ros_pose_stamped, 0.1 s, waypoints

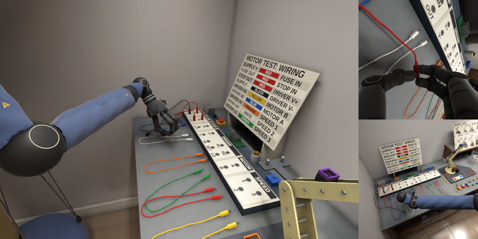R 796 -135 62, 38 -45 -81, 45 -67 58, 0, tips 0 -17 159, 15 8 161, -15 4 160. Base. Camera 543 -840 538, 34 81 -47, 92 -39 0
pose: {position: {x: 0.7960, y: -0.1350, z: 0.0623}, orientation: {x: 0.907, y: 0.287, z: 0.119, w: 0.284}}
gripper: {position: 0.0002}
thumb: {thumb_x: 0.0000, thumb_y: -0.0167, thumb_z: 0.1587}
index: {index_x: 0.0152, index_y: 0.0077, index_z: 0.1613}
middle: {middle_x: -0.0152, middle_y: 0.0044, middle_z: 0.1598}
base: {forward: 0.0000, left: 0.0000, turn_left: 0.000}

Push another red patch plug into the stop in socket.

pose: {position: {x: 0.7481, y: -0.1423, z: 0.0418}, orientation: {x: 0.954, y: 0.269, z: 0.028, w: 0.127}}
gripper: {position: 0.0000}
thumb: {thumb_x: 0.0000, thumb_y: -0.0010, thumb_z: 0.1488}
index: {index_x: 0.0152, index_y: -0.0074, index_z: 0.1522}
middle: {middle_x: -0.0152, middle_y: -0.0066, middle_z: 0.1519}
base: {forward: -0.0001, left: 0.0000, turn_left: 0.000}
